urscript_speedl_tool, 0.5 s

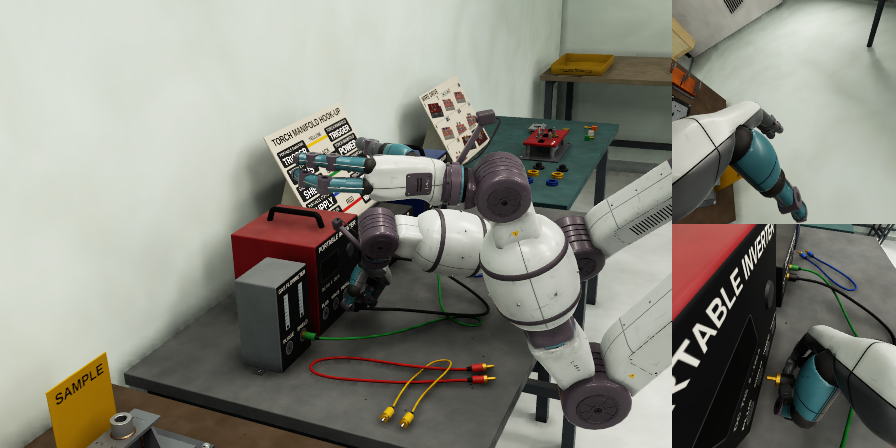R 3 846 1632, -48 88 -6, 53 34 77, 6, tips 23 38 133, 27 73 135, 9 56 78. L -15 333 1155, -76 -10 64, 64 2 77, 119, tips 21 14 152, 30 -130 154, 6 -130 154. Base. Camera 881, -2 36 93, 100 4 0

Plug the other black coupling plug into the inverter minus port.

speedl(in_tool([0.026, -0.004, 0.011, 0.00, 0.00, 0.00]), a=5) # right
rq_move(255) # right
set_thumb([0.000, 0.000, 0.000]) # right
set_index([0.000, 0.000, 0.000]) # right
set_middle([0.000, 0.000, 0.000]) # right
speedl(in_tool([0.000, 0.000, 0.000, 0.00, 0.00, 0.00]), a=5) # left
rq_move(0) # left
set_thumb([0.000, 0.000, 0.000]) # left
set_index([0.000, 0.000, 0.000]) # left
set_middle([0.000, 0.000, 0.000]) # left
set_base([0.000, 0.000, 0.000])
